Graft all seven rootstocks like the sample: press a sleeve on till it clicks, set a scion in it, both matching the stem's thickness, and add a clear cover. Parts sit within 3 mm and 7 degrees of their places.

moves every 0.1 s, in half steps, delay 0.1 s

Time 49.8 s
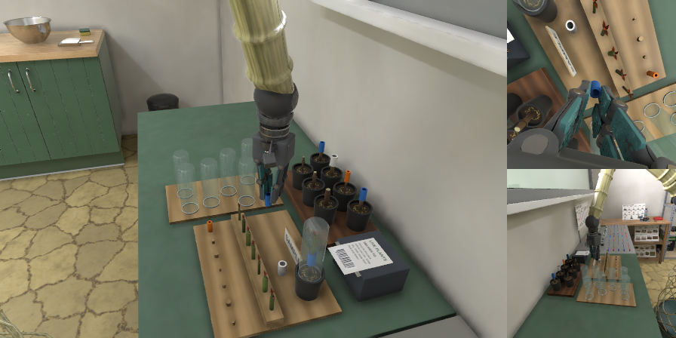C533 R514622418500600500413500549015e479465362

R576488574500526500500e515540534
R576488574500530500500
R574490575500530498500
R569490570502526498500
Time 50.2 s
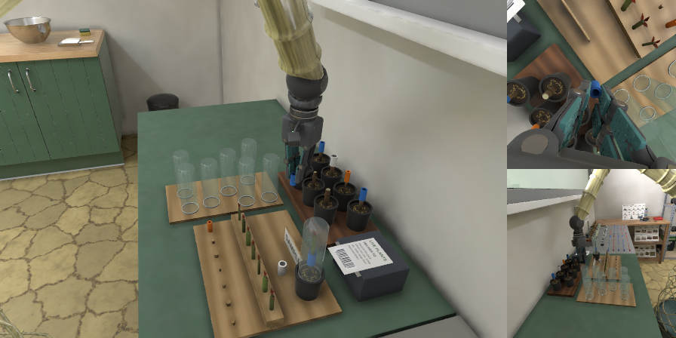C533 R529620432499600499423500564015e481472368

R559492560502520498500
R544496542
R529500527500504498500
R514502513
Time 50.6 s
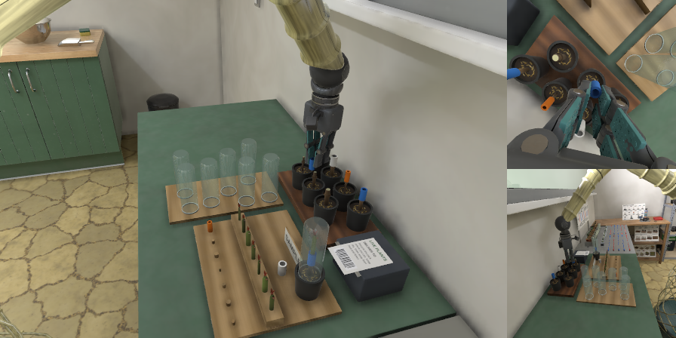C533 R543619446499600500433500574015e483483377

hold
R498498500
hold
R498500500
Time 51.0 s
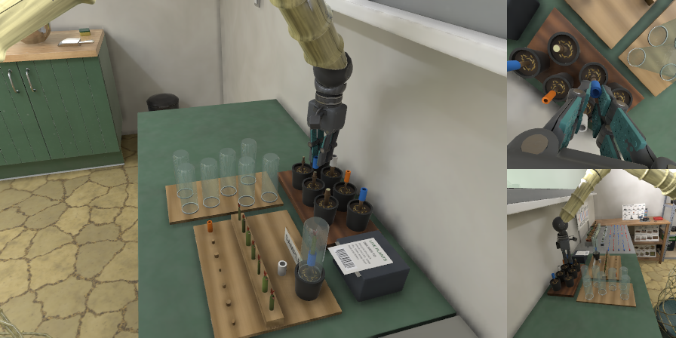C533 R544619447500600500434500575015e483483377

R498508500
R498516500
R498520500
R500520500
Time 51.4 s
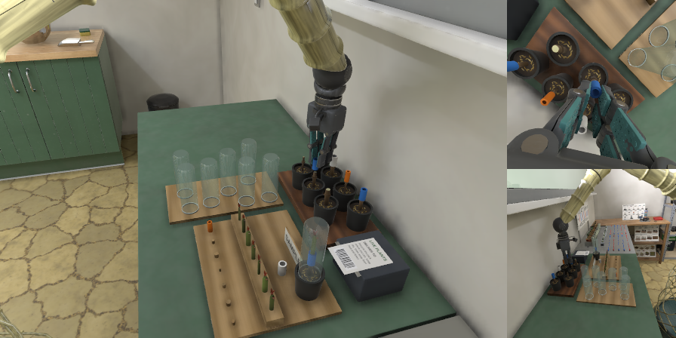C533 R544621447500600500434500575015e484484378

R500522500
R498524502
R498526502
R498526500
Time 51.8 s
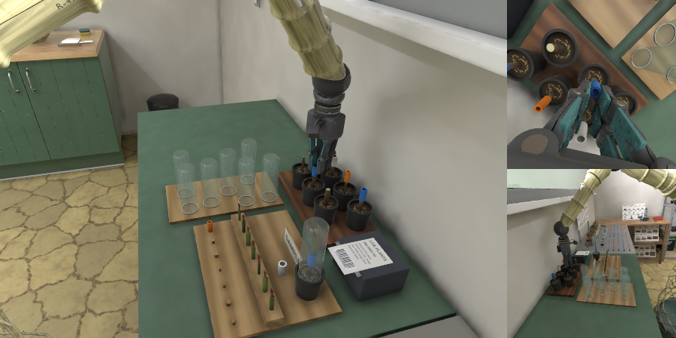C533 R544626447500600500434500575015e485487379

R498528500
R498536500
R498538500
hold
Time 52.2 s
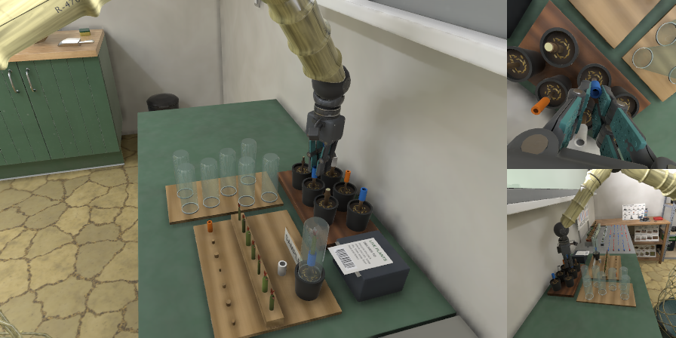C533 R544627447500600499434500575015e485489380

hold
hold
R498514500
R498498500
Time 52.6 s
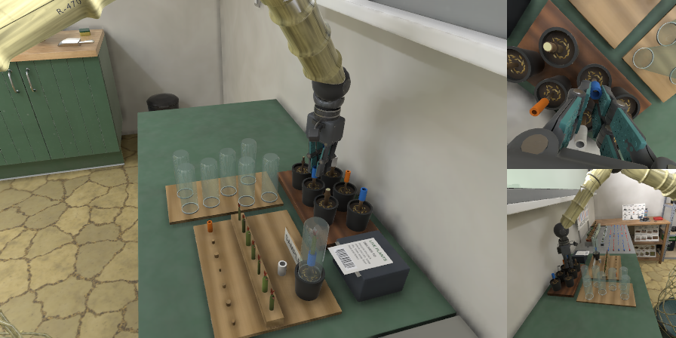C533 R544628447500600499433500575015e485490380

R496496499
R496496499500500498510
hold
R498496502
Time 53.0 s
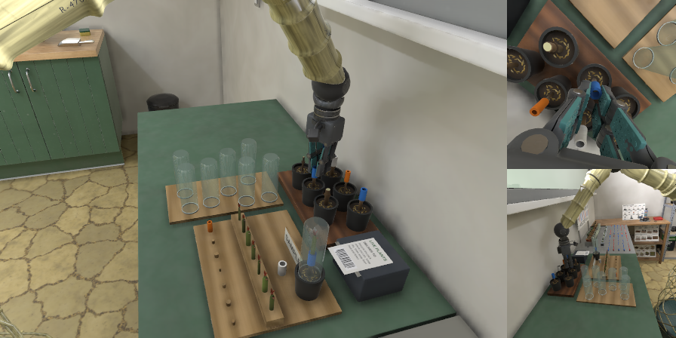C533 R544628447500600500433500575018e485488380

hold
hold
hold
hold
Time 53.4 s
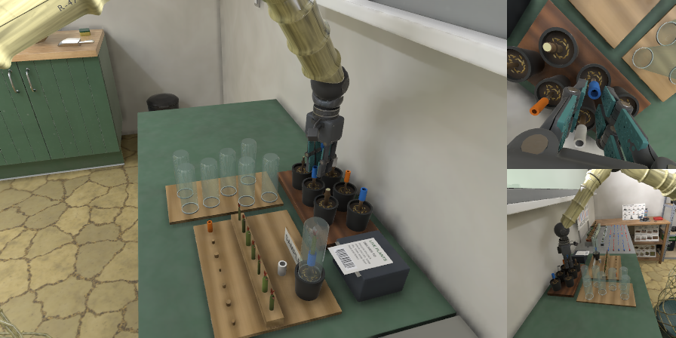C533 R544627447500600500433500575025e484488380

R491488494e503490484
R483474486e499472477
R467454472e484444472
R451440463e472426467
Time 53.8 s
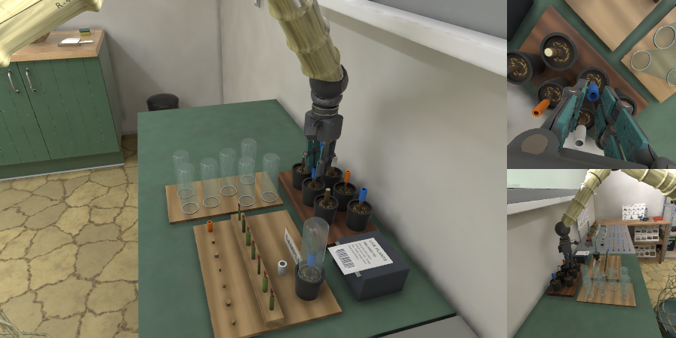C533 R542624445500600500433500575025e483481376

R433444459500508502500e464422470
R421458458500516502500
R415480459500526502500
R412498460500534502500
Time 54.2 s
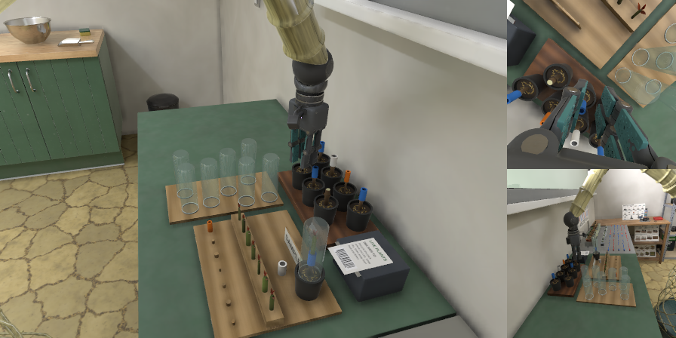C533 R527613436500600501440500580025e474465372

R408512462498536502500
R403518465498536502500
R403522467500538500500
R403522465500538500500
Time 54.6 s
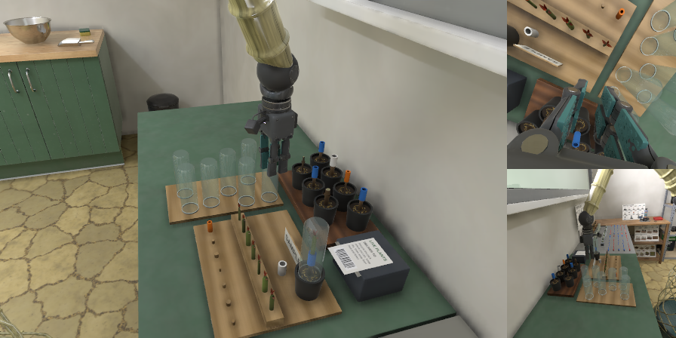C533 R506616428500600500464500593025e462457377

R405524465500536502500
R409526468500536502500
R422536471500536502500
R434548475500534502500
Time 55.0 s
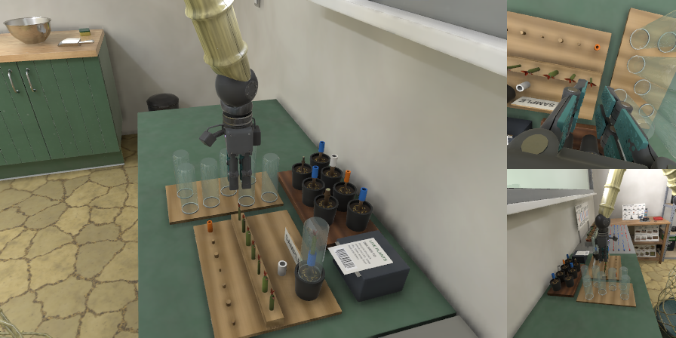C533 R486622420501600500491500600025e452454385

R450566483500520502500
R464578488
R481566494
R493542496500500500500
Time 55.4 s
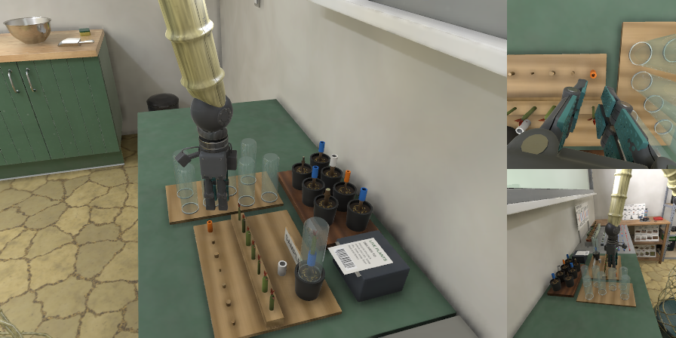C533 R477634417500600500504500600025e454461392

R498518500
hold
R500498500
hold
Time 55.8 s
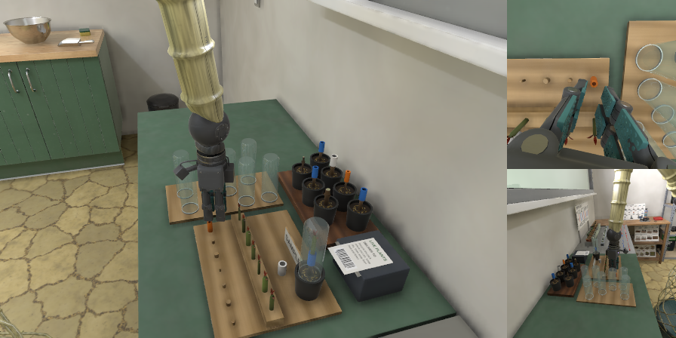C533 R476640416500600500504500600025e456465395

hold
hold
R500510500500500500497
R500524500
R500538500
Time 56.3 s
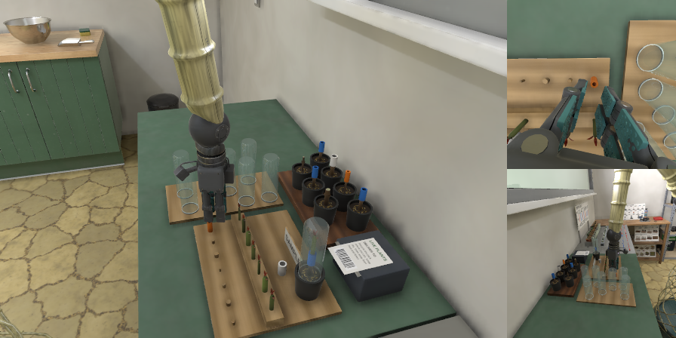C533 R476642416500600500504500600022e457467396

R498544500
R498534500
R500518500
R500506500
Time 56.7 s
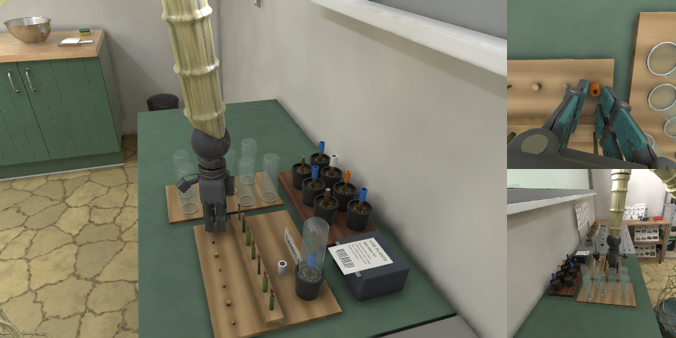C533 R476650416500600500504500600022e460473399

hold
hold
R498500500500500500478
hold
hold
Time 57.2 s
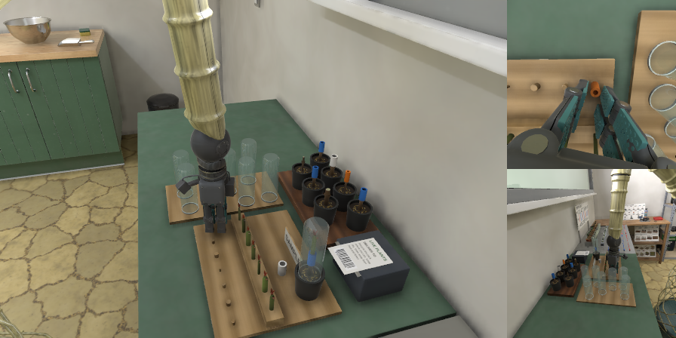C533 R476650416500600500504500600021e460474399

hold
hold
hold
R500484500
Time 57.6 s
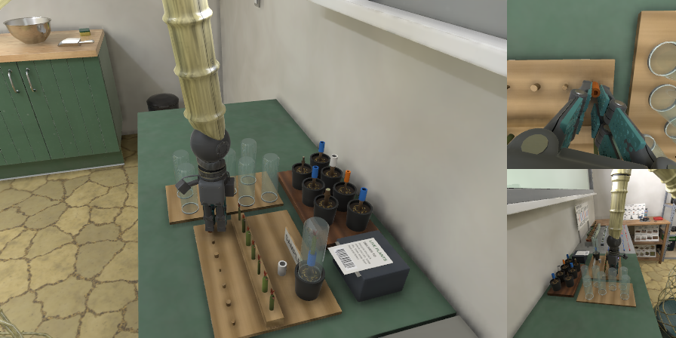C533 R476650416500600500504500600012e460474399

R500466500
R500438500
R502414502
R508400508
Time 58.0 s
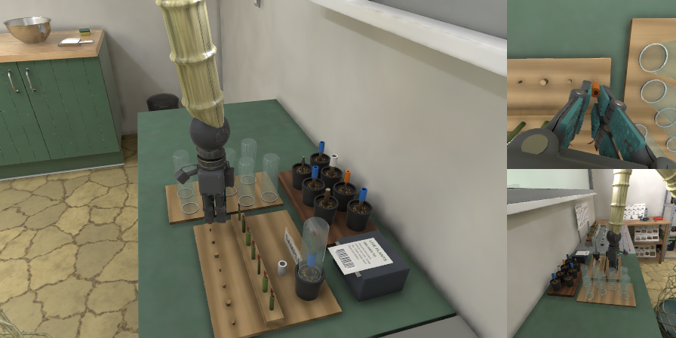C533 R476640416500600500504500600012e457467396

R518398512e462428449
R534406524500504500500e469440452
R548416535500508500500e477458466
R564432547500518500500
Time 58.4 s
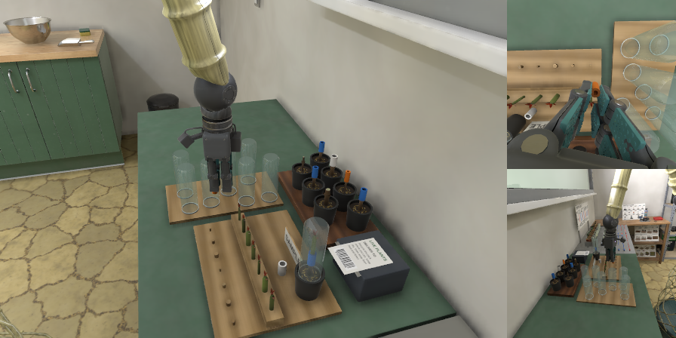C533 R482619420500600501506499600012e449452386

R574450555500528500500
R581470559500530500500
R587484562500530500500
R586494564500528500500
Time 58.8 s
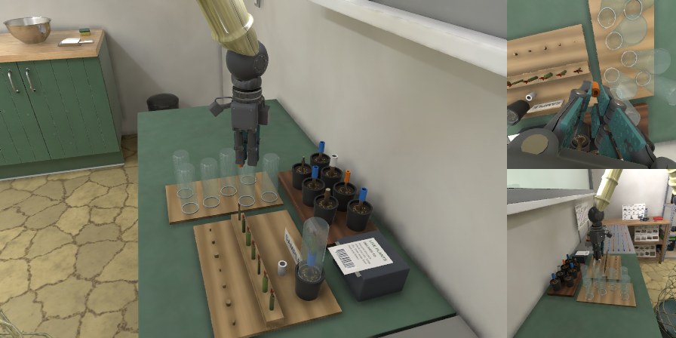C533 R501609433499600500528500596012e448453388

R587500562500526498500
R587504562500526498500
R585506561502526498500
R585510561502530498500
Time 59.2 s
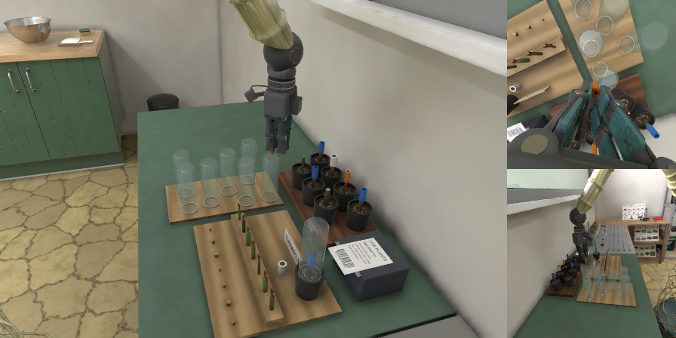C533 R520610447499600500547501588012e453464397

R583514559500532498500e531570535
R576524555500524498500e534574532
R564532547502512498500
R541536529502504498500
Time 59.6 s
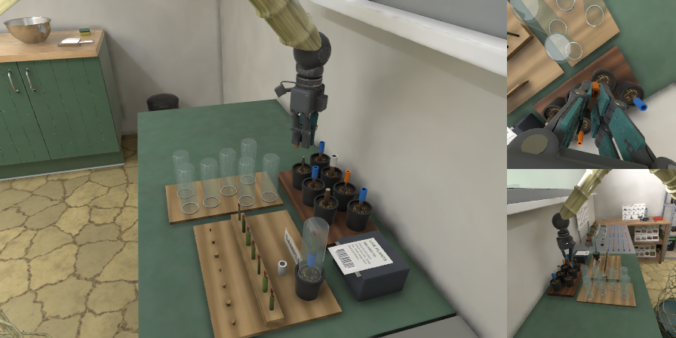C533 R535614458499600500561501579012e459477403

R520532512
R503516503500500498500
R498504500
hold
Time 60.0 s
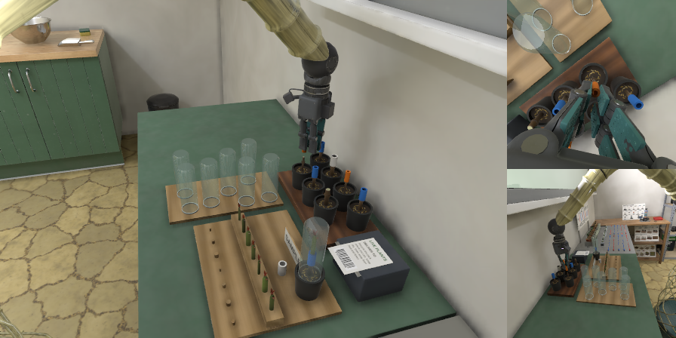C533 R539619461500600500562500579012e463485406

hold
hold
hold
R498508500
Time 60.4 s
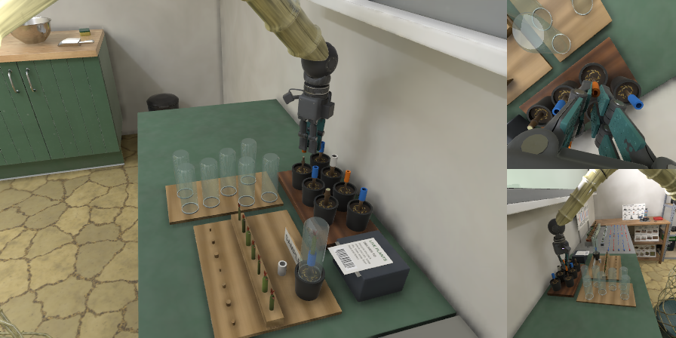C533 R539619461500600500562500579012e463485406

R498518500
R500524500
R502522500
R500522500
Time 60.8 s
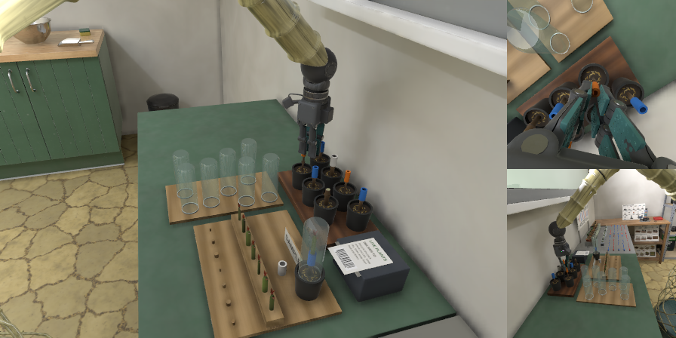C533 R539623461500600500562500579012e463487406

R498524500
R498526500
R500526500
R500530500
